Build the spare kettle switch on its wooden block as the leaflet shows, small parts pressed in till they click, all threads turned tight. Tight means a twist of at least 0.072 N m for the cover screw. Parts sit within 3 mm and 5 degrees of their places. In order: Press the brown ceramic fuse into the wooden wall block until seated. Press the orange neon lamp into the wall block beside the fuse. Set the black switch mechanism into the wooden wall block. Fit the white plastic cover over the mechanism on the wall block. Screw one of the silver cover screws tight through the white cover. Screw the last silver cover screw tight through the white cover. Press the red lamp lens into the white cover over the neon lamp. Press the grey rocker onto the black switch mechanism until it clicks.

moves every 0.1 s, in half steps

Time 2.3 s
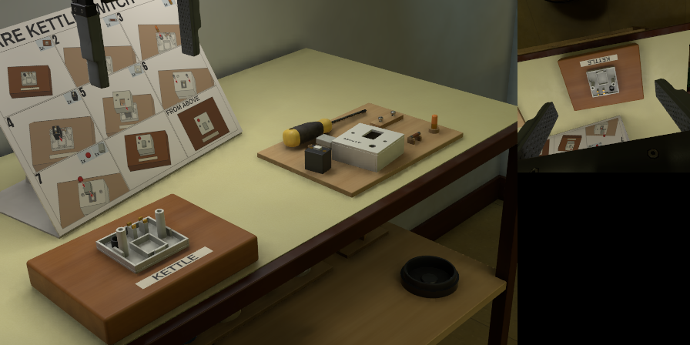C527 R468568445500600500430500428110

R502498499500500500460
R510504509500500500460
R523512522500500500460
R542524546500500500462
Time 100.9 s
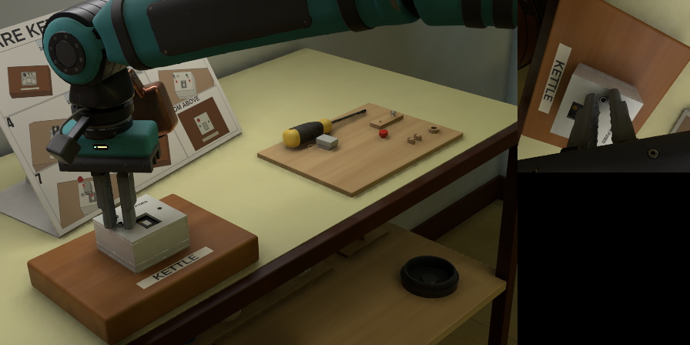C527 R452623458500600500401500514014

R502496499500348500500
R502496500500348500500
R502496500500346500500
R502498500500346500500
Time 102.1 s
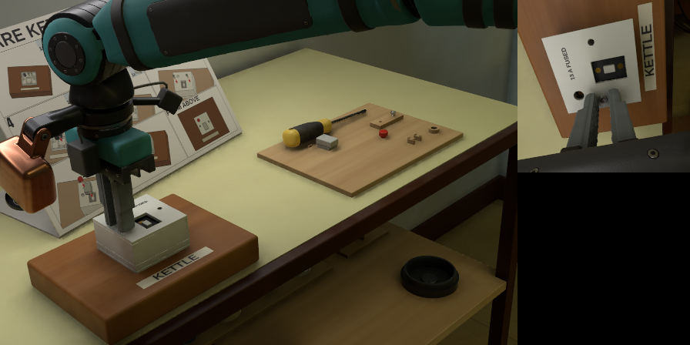C527 R452623458500600500579500438014

R502496500500348500500
R502496499500348500500
R502498499498348500500
R502498499498348500500
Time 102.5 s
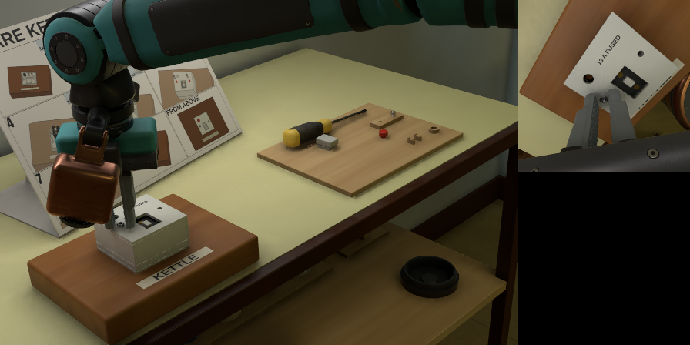C527 R452623458500600501599500517014

R502498500498356500500
R502498500500394500500
R502498500500438500500
hold
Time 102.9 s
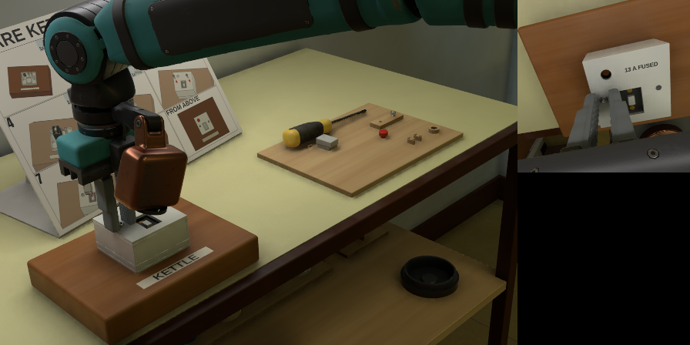C527 R452623458500600500568500573014

hold
hold
hold
R502498499500548500486
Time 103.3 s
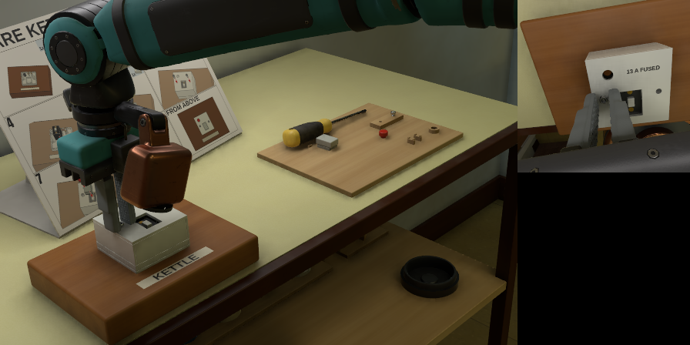C527 R452623458500600500566500575014

R502498499500594500500
R502498499500632500500
R502498499500646500500
R502498499500650500500
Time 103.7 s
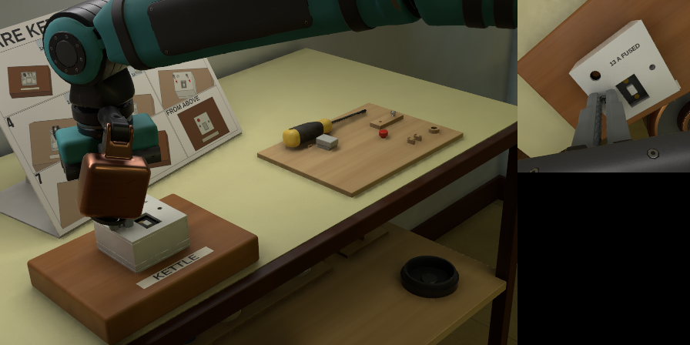C527 R452623458500600500596500527007

R502498499500652500500
R502498499500652500500
R502498499502652500500
R502498499502652500500
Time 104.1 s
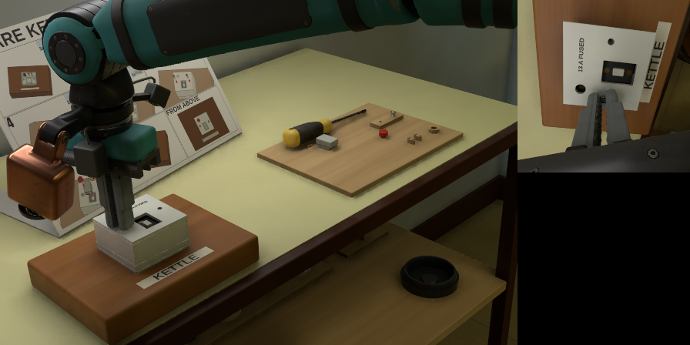C527 R452623458501600500590499456007

R502498499502652500500
R502498499501652502500
R502498500501652502500
R502498500501652502500
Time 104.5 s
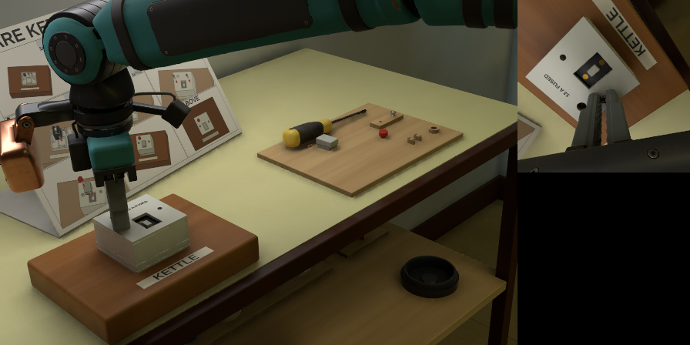C527 R452623458500600500517500402007

R502498500500652500500
R502496500500652500500
R502496500500652500500
R502496500502652500500
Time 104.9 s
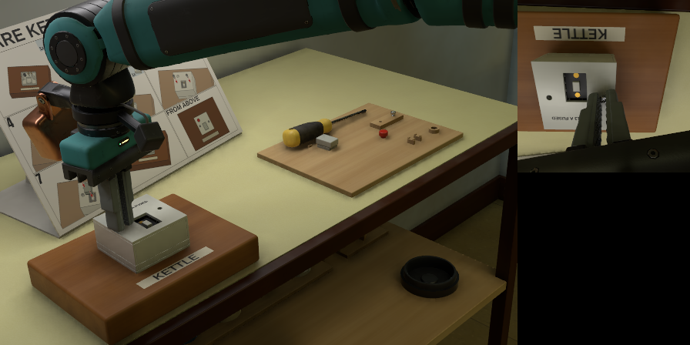C527 R452623458500600500447500415007

R502496500502652500500
R502496500502652500500
R502496500500652500500
R502496500500652500500
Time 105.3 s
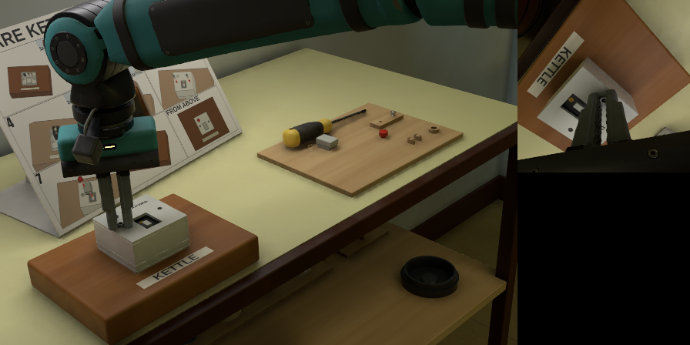C527 R452623458500600500400500493007

R502496500500654500500
R502496500500654500500
R502496500500652500500
R502496500500652500500
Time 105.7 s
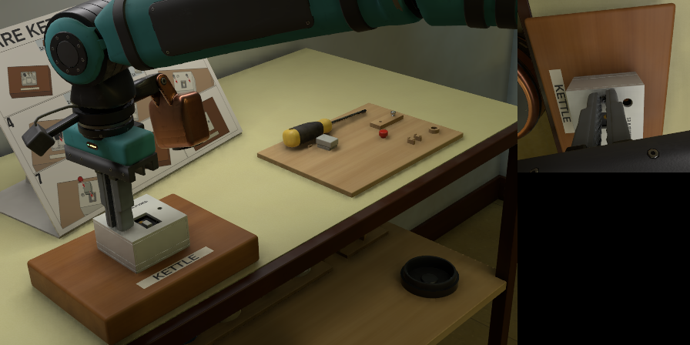C527 R452623458500600500428500569007

R502496499500652500500
R502496499500652500500
R502496499498644500500
R502496499498606500500
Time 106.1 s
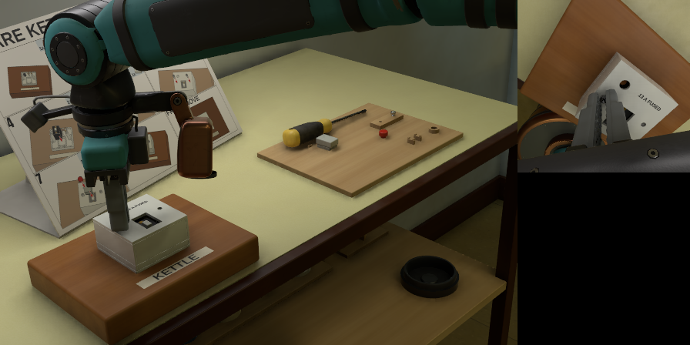C527 R452623458500600501502499600007

hold
hold
R502496500500508500500
hold
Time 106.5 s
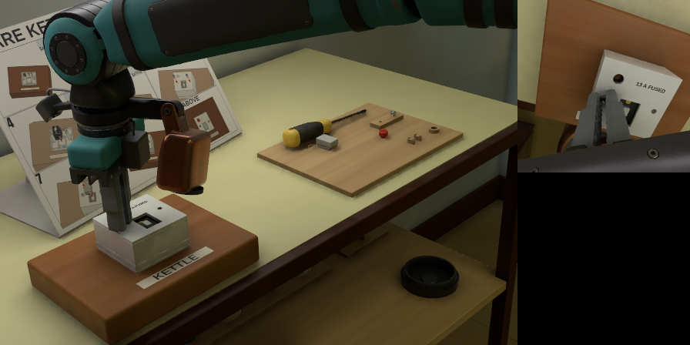C527 R452623458500600500528500596007

hold
hold
R502496499500456500510
R502496499500414500507
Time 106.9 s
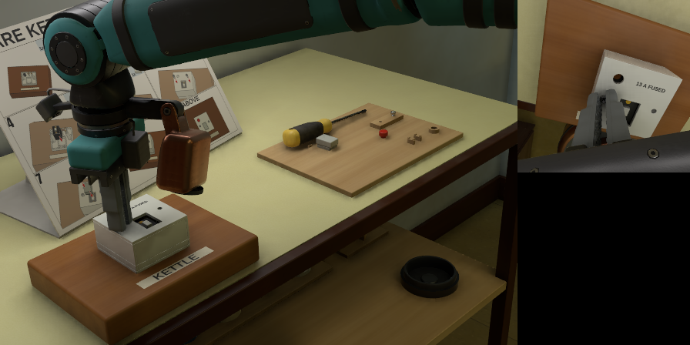C527 R452623458500600500528500596007

R502498499500378500500
R502498500500364500500
R502498500500360500500
R502498500500358500500
